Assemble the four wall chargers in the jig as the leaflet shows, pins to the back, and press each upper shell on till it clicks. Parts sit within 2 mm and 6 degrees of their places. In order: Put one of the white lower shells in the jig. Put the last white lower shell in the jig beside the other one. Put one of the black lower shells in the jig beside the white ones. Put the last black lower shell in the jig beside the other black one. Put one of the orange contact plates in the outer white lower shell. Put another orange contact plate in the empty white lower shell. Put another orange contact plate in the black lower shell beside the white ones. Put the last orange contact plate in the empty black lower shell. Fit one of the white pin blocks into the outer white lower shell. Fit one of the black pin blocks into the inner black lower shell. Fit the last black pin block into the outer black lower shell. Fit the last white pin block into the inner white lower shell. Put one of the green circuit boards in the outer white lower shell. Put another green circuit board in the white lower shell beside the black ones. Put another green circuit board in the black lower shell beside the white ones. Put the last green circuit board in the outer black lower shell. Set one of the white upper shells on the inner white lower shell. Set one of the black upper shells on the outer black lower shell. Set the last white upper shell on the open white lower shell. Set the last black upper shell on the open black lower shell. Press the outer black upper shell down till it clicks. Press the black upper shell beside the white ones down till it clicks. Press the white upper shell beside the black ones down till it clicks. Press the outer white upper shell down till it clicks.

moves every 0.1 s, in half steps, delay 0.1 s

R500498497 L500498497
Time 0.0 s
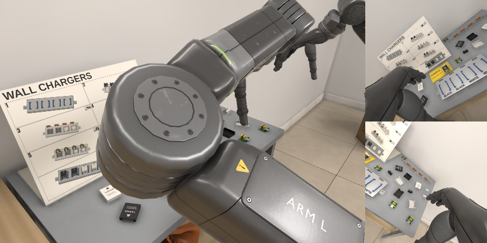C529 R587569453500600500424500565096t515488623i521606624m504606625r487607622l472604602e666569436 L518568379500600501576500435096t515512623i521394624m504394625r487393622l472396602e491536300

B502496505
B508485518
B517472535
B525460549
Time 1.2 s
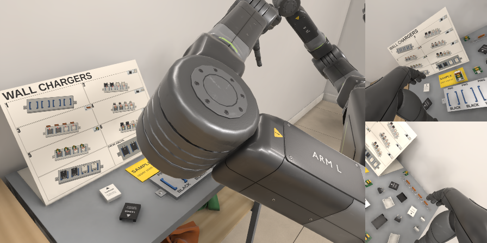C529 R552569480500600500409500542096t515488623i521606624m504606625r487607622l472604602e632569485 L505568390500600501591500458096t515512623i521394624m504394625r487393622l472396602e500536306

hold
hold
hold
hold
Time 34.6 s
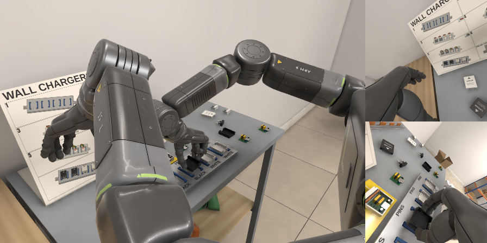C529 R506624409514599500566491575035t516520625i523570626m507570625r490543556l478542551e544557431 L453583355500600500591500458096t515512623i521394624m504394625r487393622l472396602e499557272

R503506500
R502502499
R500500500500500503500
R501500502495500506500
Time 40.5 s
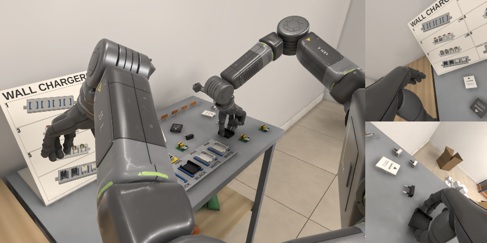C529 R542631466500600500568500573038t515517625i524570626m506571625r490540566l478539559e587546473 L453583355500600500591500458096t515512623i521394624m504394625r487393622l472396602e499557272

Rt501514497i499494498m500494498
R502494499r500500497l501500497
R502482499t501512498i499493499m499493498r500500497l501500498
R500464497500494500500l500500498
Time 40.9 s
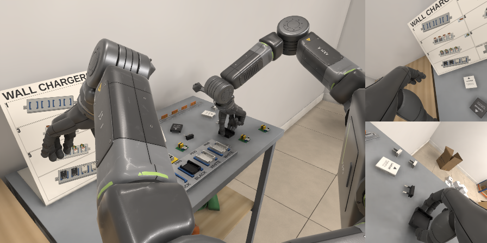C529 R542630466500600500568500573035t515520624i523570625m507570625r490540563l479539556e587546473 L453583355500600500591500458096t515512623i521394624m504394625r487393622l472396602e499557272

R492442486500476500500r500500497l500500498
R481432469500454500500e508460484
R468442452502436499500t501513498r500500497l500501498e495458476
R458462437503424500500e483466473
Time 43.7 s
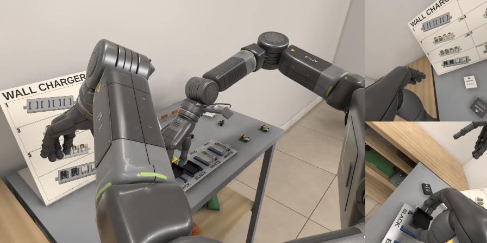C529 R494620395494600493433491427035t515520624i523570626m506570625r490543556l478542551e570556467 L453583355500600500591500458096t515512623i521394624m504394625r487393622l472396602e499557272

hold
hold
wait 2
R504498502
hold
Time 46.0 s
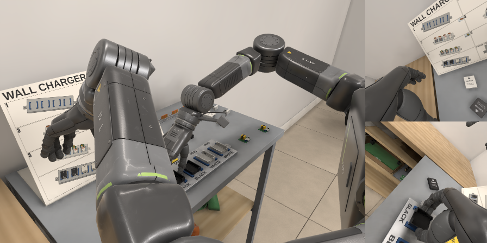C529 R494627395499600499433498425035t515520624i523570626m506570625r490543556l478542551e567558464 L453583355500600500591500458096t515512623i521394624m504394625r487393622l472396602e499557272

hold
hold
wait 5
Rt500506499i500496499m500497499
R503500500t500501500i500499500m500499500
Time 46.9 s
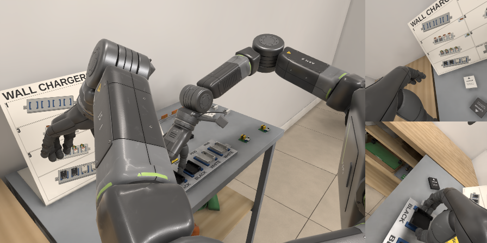C529 R494627395500600499433500425035t515520624i523570626m506570625r490543556l478542551e566558463 L453583355500600500591500458096t515512623i521394624m504394625r487393622l472396602e499557272

Rt500499500i500501500m500501500
Rt500499500i500502500m500502500
Rt500498500i500503500m500503500
R503496500t500498500i500503500m500503500
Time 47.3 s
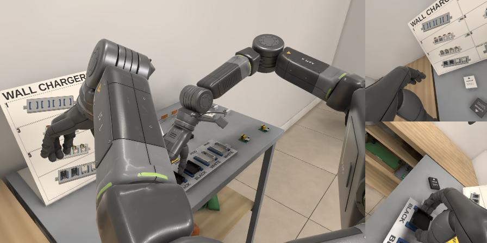C529 R494627395500600499433500425039t515518625i524572626m506572625r490543556l478542551e566558463 L453583355500600500591500458096t515512623i521394624m504394625r487393622l472396602e499557272

R503482500t500493500i500510500m500509500r500498504l500499503
R503466500t500488500i500514500m500513500r500499503
R503454500t500490500m500512500r500498507l501498506
R503458500l500499503
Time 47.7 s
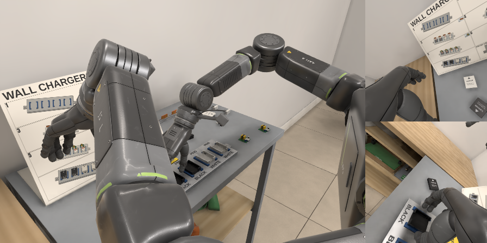C529 R494625395500600499433500425055t515511625i524581626m506581626r490542559l478541553e566557463 L453583355500600500591500458096t515512623i521394624m504394625r487393622l472396602e499557272

R503472500t500499500r500500504l500500503
Rr500500502l500500502
Rr500500502
hold
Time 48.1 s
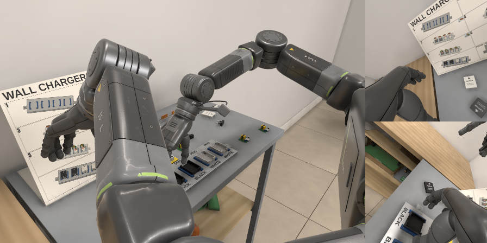C529 R494619395500600499433500425066t515506625i524587626m506587626r490541564l478540558e567555464 L453583355500600500591500458096t515512623i521394624m504394625r487393622l472396602e499557272

Rl501500501
Rt500499500i499501500r500500501
Rt500496500i498506500m499488496l500500501
Rt500489500i495512500m499469482
Rt500485499i493515498m500462463
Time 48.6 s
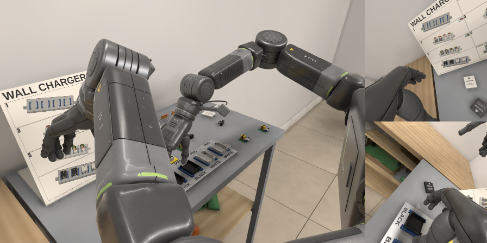C529 R494619395500600499433500425067t515504625i522591626m505580623r490541566l479540559e567555464 L453583355500600500591500458096t515512623i521394624m504394625r487393622l472396602e499557272

Rt501486498i494511497m501471460
Rt500492498m501487472l501499500
Rt500497499i499503499
Rm500498493
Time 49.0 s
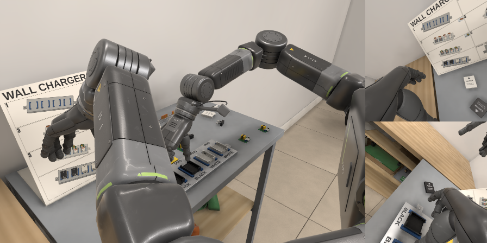C529 R494619395500600499433500425071t515488623i516605623m506544579r490541566l479539559e567555464 L453583355500600500591500458096t515512623i521394624m504394625r487393622l472396602e499557272

Rm500500495
hold
hold
R504492527500506500500t500510502i499488502e514492510
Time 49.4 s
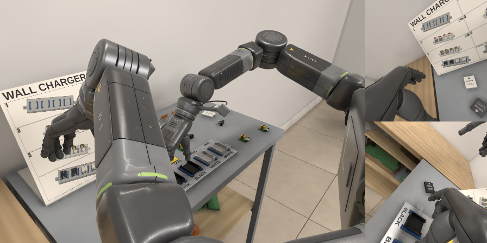C529 R494619395500600499433500425072t515488623i515606623m506544574r490541566l479539559e567555464 L453583355500600500591500458096t515512623i521394624m504394625r487393622l472396602e499557272

R508488556500514500500t500516502i499482502e529488521
R509488592501524502500t500515501i500484501e554488538
R512492614501532502500t500511500i500488500e563494544
R513494626500540500500t500509499i500488500e570496543
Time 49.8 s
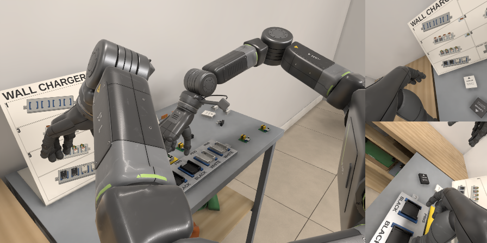C529 R495618407500600499426500433047t515504625i515588625m506544574r490541566l479539559e572553467 L453583355500600501591500458096t515512623i521394624m504394625r487393622l472396602e499557272

R514498627500544500500t500512500i500488500e568494537
R513498626500548500500t500512500i500488500e562490529
R512496624500550500500t500511500i500493500e557484521
R514498623502554499500t500509500i500495500e553490519
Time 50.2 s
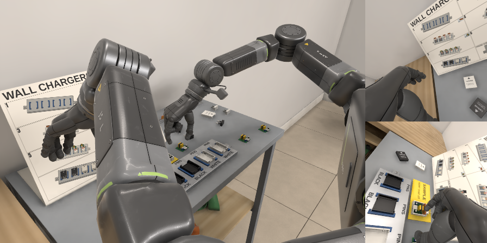C529 R497617435500600499407499462025t515518625i515573625m506544574r490541566l479539559e589551476 L453583355500600501591500458096t515512623i521394624m504394625r487393622l472396602e499557272

R512498621502554499500t500499500e548492515
R511498620503556500500t501503499i501491499m500500499r500500499l500501499e542508517
R511496620503556500500t500503500i500497500m500500501r500499500l500501500e538510515
R513498618502554499500t500504499i500498499m501500500e529516514
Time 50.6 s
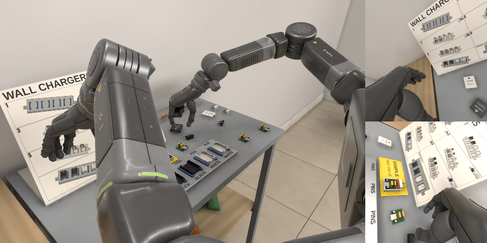C529 R499617455500600499400500494019t515521624i516567625m506544574r490541566l479539559e596550479 L453583355500600500591500458096t515512623i521394624m504394625r487393622l472396602e499557272

R511500620502554499500t500508499i500495499m500500498r500500498l500500499e524522513
R510498621500554500500t500499500i499500500m500500501r499500500l500499500
R511500620500552500500t500502500i500497500m499500500
R511496620503550500500t500498501i500504501m500500501r500500501
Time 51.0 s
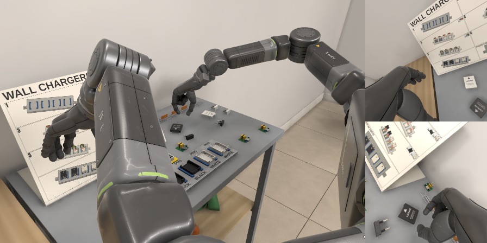C529 R501618479500600499405500530013t515526624i515566625m506543574r490540565l479539559e601555481 L453583355500600500591500458096t515512623i521394624m504394625r487393622l472396602e499557272

R512498624503548500500l500500501e497502500
R513500626502544499500e487506499
R512504621500538500500e479508498
R509516599502530499500
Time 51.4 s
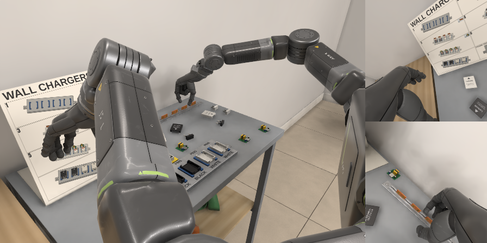C529 R503618503500600499418501558016t515525624i516568626m506543574r490540566l478539560e601556482 L453583355500600500591500458096t515512623i521394624m504394625r487393622l472396602e499557272

R507524569503520500500
R503518535503510500500
hold
hold
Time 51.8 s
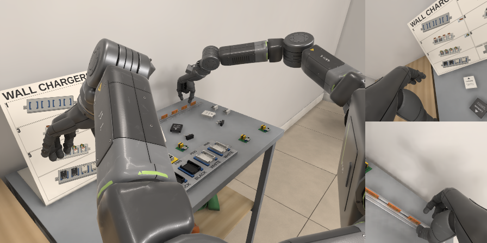C529 R504622516500600500426500567016t515525624i516568626m506543574r490540566l478539560e598558482 L453583355500600500591500458096t515512623i521394624m504394625r487393622l472396602e499557272

hold
hold
R502498499
R502500499t500504500i500497500
R502518499t500506500i500495500
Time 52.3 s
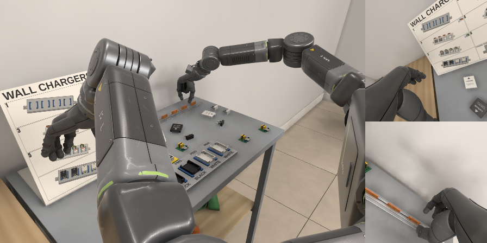C529 R504622516500600500426500567016t515525624i516568626m506543574r490540566l478539560e598559481 L453583355500600500591500458096t515512623i521394624m504394625r487393622l472396602e499557272

R503534498500502500500i500495500e498526504
R502538496t500505500i500494500
R502528499t500505500i500494500
Ri500494500
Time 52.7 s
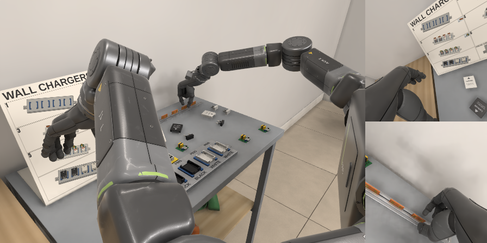C529 R504628516500600500427500568006t515532625i516562626m506543574r490540566l478539560e598562482 L453583355500600500591500458096t515512623i521394624m504394625r487393622l472396602e499557272

Rt500505500i501494500
Rt500505500i501494500
Rt500505500i501494500
Rt499505500i500495500
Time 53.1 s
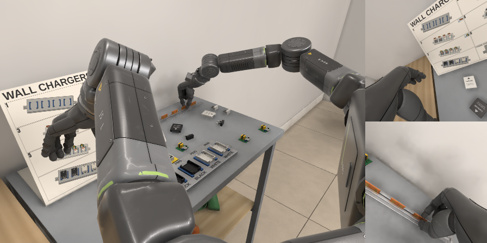C529 R504629516500600500427500568000t515538625i516555626m506543574r490540566l478539560e598563482 L453583355500600500591500458096t515512623i521394624m504394625r487393622l472396602e499557272

R500498497
R500496497t500504498i501494498m500500499r500500499l501500499
R502484499t501506497i501494497m500500497r500500497l501500497
R503466493
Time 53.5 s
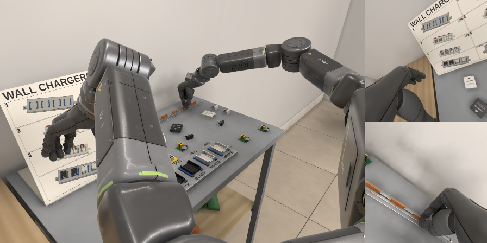C529 R504629516500600500427500568000t515538625i517551626m506543573r490540565l479539559e598563482 L453583355500600500591500458096t515512623i521394624m504394625r487393622l472396602e499557272

R511440470i501497499m500500497r500500497l500500497
R520430442503502500500m500500497r500500497l500500498
R532442406506504501500
R539470382506506498500i500498499m500500497r500501498l500501498e540472501
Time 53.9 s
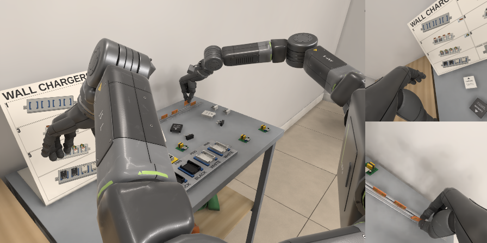C529 R507617506500600502428498569000t515537625i517550625m506544569r490540561l479539556e604558483 L453583355500600500591500458096t515512623i521394624m504394625r487393622l472396602e499557272

R543490367506506498500e526476499
R542498365506506498500e513482498
R543500364506506498500r499501499l500501499e499482496
R543500364506506498500e481480491
